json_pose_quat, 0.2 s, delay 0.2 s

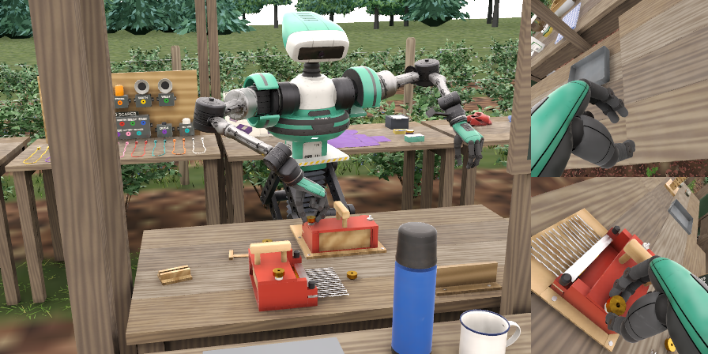R 513 -243 939, -1 -1 -100, 7 100 -1, 20, tips 15 29 124, 24 63 125, 6 64 125, -10 41 57, -21 41 52. L 432 378 1008, 0 1 -100, -100 -8 0, 32, tips 15 -23 124, 24 -70 126, 6 -70 125, -10 -40 66, -21 -39 59. Base. Camera 1879 -912 1505, -89 35 -28, 37 93 -3
{"right": {"position": [0.513, -0.243, 0.939], "rotation": [0.004, -0.034, -0.999, 0.003], "gripper": 0.020, "thumb": [0.015, 0.029, 0.124], "index": [0.024, 0.063, 0.125], "middle": [0.006, 0.064, 0.125], "ring": [-0.010, 0.041, 0.057], "little": [-0.021, 0.041, 0.052]}, "left": {"position": [0.432, 0.378, 1.008], "rotation": [0.004, -0.735, 0.678, 0.005], "gripper": 0.032, "thumb": [0.015, -0.023, 0.124], "index": [0.024, -0.070, 0.126], "middle": [0.006, -0.070, 0.125], "ring": [-0.010, -0.040, 0.066], "little": [-0.021, -0.039, 0.059]}, "base": [0.000, 0.000, 0.000]}

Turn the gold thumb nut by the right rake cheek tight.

{"right": {"position": [0.512, -0.244, 0.940], "rotation": [0.000, -0.390, -0.921, 0.003], "gripper": 0.005, "thumb": [0.017, 0.041, 0.121], "index": [0.023, 0.056, 0.123], "middle": [0.006, 0.058, 0.122], "ring": [-0.010, 0.044, 0.055], "little": [-0.022, 0.042, 0.050]}, "left": {"rotation": [0.005, -0.735, 0.678, 0.006], "index": [0.024, -0.071, 0.125], "middle": [0.006, -0.071, 0.125], "ring": [-0.010, -0.040, 0.065]}}
